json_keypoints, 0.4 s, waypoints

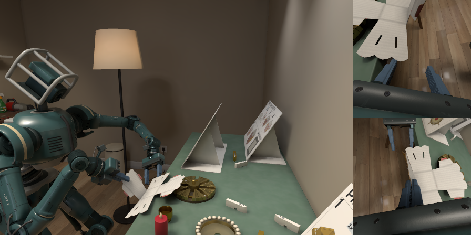R 464 -87 856, 48 63 -60, 78 0 62, 1. L 507 97 764, 24 -76 -60, -88 10 -47, 64. Base. Camera 869 -835 1291, -24 94 -22, 97 25 -1
{"right": {"points": [406.1, -162.8, 928.1, 455.7, -86.7, 849.0, 472.2, -86.8, 862.1]}, "left": {"points": [478.9, 188.6, 836.0, 470.6, 100.9, 744.3, 544.3, 92.9, 783.8]}, "base": [0.0, 0.0, 0.000]}

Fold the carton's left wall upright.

{"right": {"points": [405.9, -162.6, 928.4, 454.9, -86.7, 848.6, 472.7, -86.7, 862.8]}, "left": {"points": [468.0, 148.3, 885.7, 463.0, 60.2, 794.1, 531.1, 47.1, 841.7]}}
